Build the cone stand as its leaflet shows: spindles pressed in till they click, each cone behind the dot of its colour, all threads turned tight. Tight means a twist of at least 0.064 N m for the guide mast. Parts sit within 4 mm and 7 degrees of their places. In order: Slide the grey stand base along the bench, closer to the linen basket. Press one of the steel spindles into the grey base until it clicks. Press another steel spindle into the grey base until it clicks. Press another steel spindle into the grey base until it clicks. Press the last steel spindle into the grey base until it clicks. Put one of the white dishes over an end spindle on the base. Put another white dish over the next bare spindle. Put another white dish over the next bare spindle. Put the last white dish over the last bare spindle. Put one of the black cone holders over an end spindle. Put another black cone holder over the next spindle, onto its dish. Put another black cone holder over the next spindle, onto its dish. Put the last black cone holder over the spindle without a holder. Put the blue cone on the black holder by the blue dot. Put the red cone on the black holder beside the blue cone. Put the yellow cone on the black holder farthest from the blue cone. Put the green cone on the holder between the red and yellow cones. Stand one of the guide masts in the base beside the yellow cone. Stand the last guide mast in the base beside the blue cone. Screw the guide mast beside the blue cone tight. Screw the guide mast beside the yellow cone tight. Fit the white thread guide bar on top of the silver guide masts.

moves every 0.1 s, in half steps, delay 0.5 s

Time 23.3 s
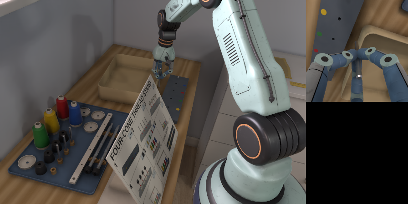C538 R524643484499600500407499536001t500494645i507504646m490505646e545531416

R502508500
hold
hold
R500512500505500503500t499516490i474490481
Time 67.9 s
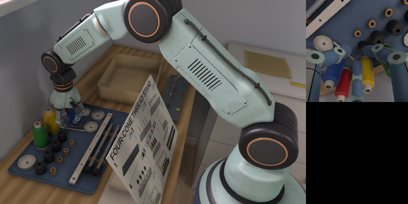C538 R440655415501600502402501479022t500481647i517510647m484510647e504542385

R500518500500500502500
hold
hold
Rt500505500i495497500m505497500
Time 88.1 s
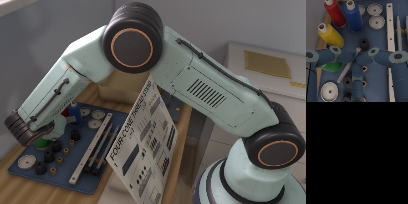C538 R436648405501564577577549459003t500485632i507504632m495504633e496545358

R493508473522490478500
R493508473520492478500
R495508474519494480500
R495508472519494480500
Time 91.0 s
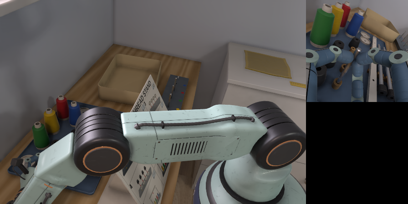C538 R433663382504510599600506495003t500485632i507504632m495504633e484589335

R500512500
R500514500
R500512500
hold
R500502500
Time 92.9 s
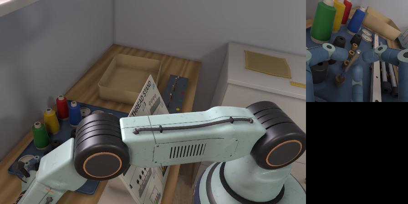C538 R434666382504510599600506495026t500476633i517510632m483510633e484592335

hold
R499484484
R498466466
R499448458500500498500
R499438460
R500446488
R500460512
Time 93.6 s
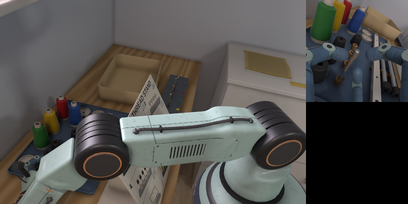C538 R434666383504510599600506495030t500477632i520511633m480512633e484592335

R501480516
R501494506500500502500
hold
hold
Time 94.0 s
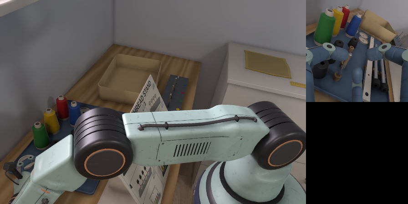C538 R433656374504510599600505496030t500477632i520511633m480512633e485584330

hold
Rt500493506i506504506m494503506
Rt500480512i522513514m478512514
Rt500457515i536521515m463521515
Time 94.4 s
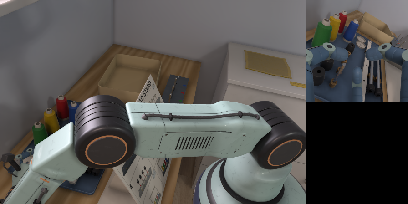C538 R433651376504510599600506496030t500477632i520511633m480512633e486579332

Rt500452509i543525508m457525508
Rt500465503i530517502m470517501
Rt500480498i519511498m482511497
hold
Ri503502499
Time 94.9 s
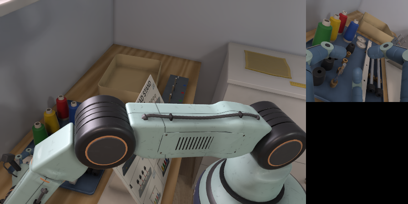C538 R433651376504510599600506496044t500470638i526515639m474515639e486579332

Rt500504500i495497500m505497500
R498498502494500501500t500514500i489494500m510494500
R499498504487500504500m510494500
R499496506479502506500t500509499i492495499m509495499
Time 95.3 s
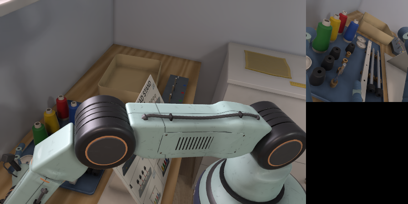C538 R433651376504510599600506496139t500422648i568539648m433539648e486579332

R499496506473502509500t500505499i492495499m509494499
R499496508472502511500t500504500i491495500m510494500
R497496509470504512500t500505500i490494500m511494500
R497496507470504512500t500506500i490494500m511494500
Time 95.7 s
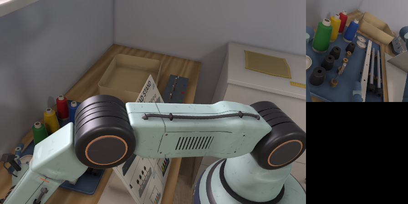C538 R433651376504512599600506496135t500424647i566538648m435538647e486578332

R499496506472504511500t500508500i490494500m511494500
R499498506472506511500t500508500i490494500m510494500
R499498504472506513500t500508500i490494500m510494500
R499498504472506513500t500508500i490494500m510494500
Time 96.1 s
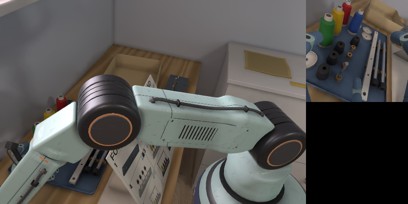C538 R433650378503530595599512493110t500435647i555532647m447531646e487568335

R499498506474508513500t500508500i489494500m510494500
R499498506473510511500t500511500i489494500m510494500
R499498506473510511500t500512500i489494500m510494500
R499500506475508510500t500512500i489494500m510494500
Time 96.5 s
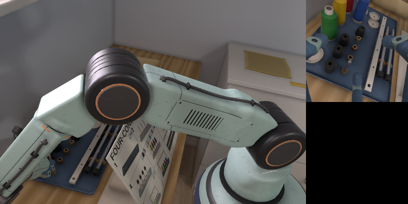C538 R433650379503550586597518486086t500443647i543525647m459524646e490557339

R499500506475510510500t500512500i489494500m510494500
R499500504475510510500t500512500i490494500m506497500
R499500504477510508500t500512500i495497500m505497500
R501500504477512508500t500513500i496498500m503498500
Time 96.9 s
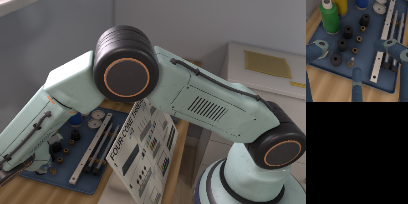C538 R433651380502567575594523476062t500454647i531518647m470517647e493550344

R499500504477512508500t500502499i496497498m504497499
R499502506477510508500t500503498i493496497m507496497
R499502506477510508500t500502499i498499499m502499499
R501502504477512506500t500507499i496498498m504498498
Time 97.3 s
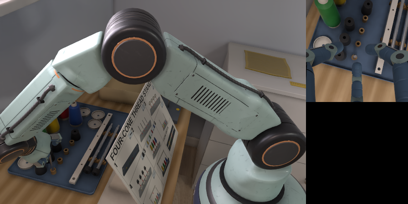C538 R432651381501579561590525465034t500469647i519511647m481511647e496544349

R501502504479512506500
R500502502479512506500
R501502504478512504500t500498501i502501501m498501501
R501504504480510503500t500498502i505503503m496503503
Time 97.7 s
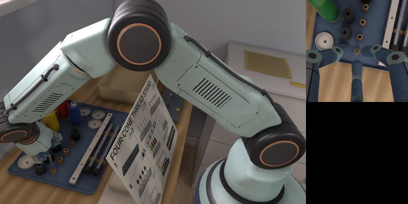C538 R432652381501589546585524453021t500477646i514508646m485508646e498541354

R501504504480510503500m496503502
R500504502480510503500
R498504502480512503500
R500504502482510501500
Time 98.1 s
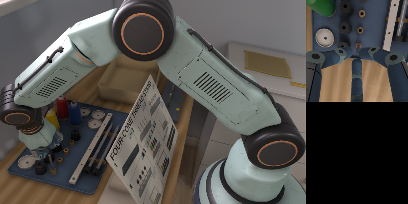C538 R432652381500595531580519442011t500484645i510506644m489506644e500539359

R501504504482510501500
R500504502484510501500
R500504502486506500500
R500502500492504501500
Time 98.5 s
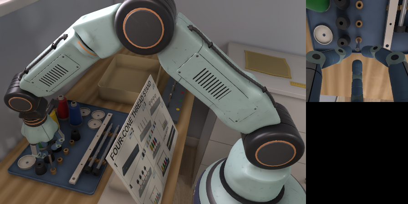C538 R432653382499599517574512434019t500482647i515509647m485509646e501538364

hold
R500500500
hold
R500504500
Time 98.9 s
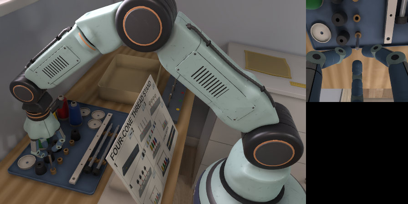C538 R432654382499600504568503427019t500482647i515509647m485509646e501539368

R500524500
R500546500
R498558500
R498558500
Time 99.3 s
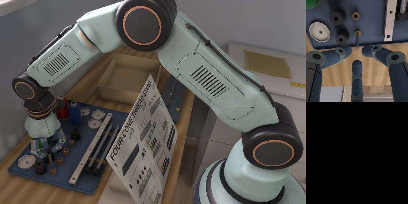C538 R432655382499600500567501426019t500482647i515509647m485509646e501539369

R500548500
R502536500
R500518500
R500506500
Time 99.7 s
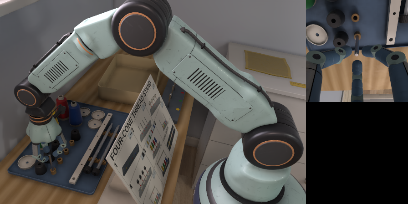C538 R432662382499600500567501426019t500482647i515509647m485509646e499542369

hold
Rt500506500i495497500m503498501
hold
Rt500506499m504497500
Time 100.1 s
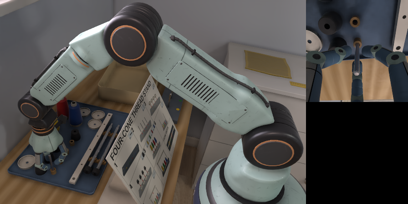C538 R432671382499600500567501426019t500482647i515509647m485509646e495548370

Rt500506499i495497499m505497499
Rt500506500i495497500m505497500
Ri495497500m505497500
Rt500500499i498499499m501499499
Rt500508495i488493492m511493492
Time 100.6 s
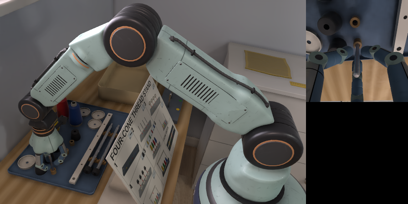C538 R432671382499600500567501426014t500486647i512507647m486508647e495549370

Rt500516490i479488484m520488485
Rt500521487i475485479m526486480
hold
Rt500519488i476487481
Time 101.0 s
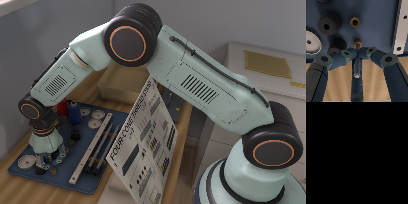C538 R432671382499600500567501426005t500491647i509505648m490506648e495549370

hold
hold
R500478500
R500454502
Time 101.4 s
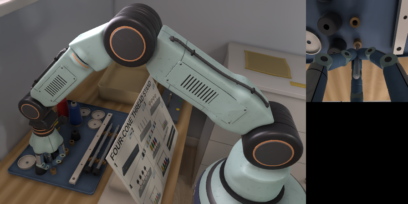C538 R432671382499600500567501426001t500492646i507504646m491505646e495549370

R507432515500502500500
R516424532500506500500
R529428558500512500500
R541442580500518498500
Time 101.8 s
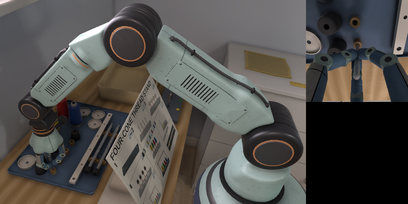C538 R432671382499600500567501426001t500492646i507504646m491505646e495549370

R547458595500520498500
R550472599500520498500
R552482600500522500500
R554488598500524500500
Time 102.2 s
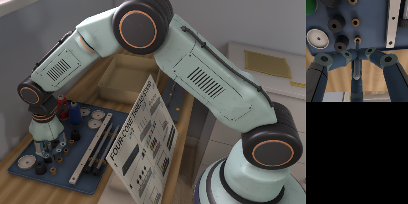C538 R434658385498600501565502424001t500492646i507504646m491505646e501540371

R556492600500524498500
R558496599500522498500
R558500597502522500500
R560502597502524500500
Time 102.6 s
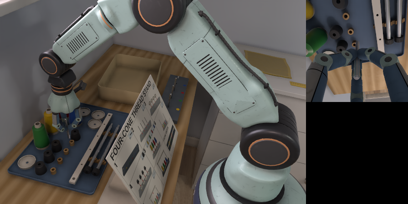C538 R444648405499600500554501416001t500492646i507504646m491505646e509533379

R562502595502524498500
R562500595500522500500
R563502594500522500500
R565504592502522500500
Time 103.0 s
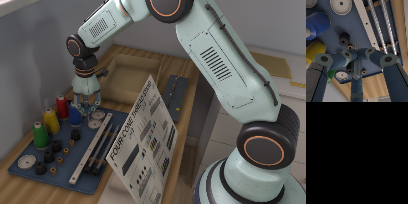C538 R456646427499600499538500408001t500492646i507504646m491505646e515532389

R567502592502522500500
R569500591502522498500i476488482m526487480
R569502589502520498500
R571502589502520500500
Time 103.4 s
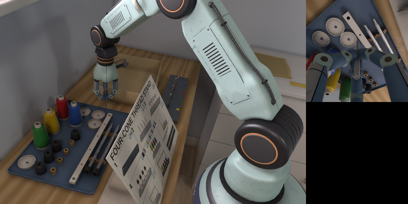C538 R469646448499600500521500402001t500492646i507504646m491505646e521533399

R574502586500520500500
R576502586500520500500
R578502586502520500500
R577502582502520500500
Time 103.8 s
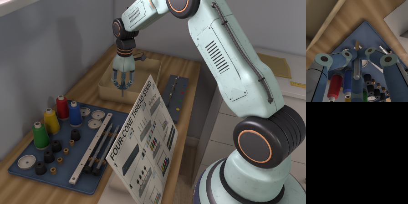C538 R484647468499600500504500400001t500492646i507504646m491505646e527536410

R579502581502518500500
R583504581502518500500
R585504578502518500500
R587504576500518500500
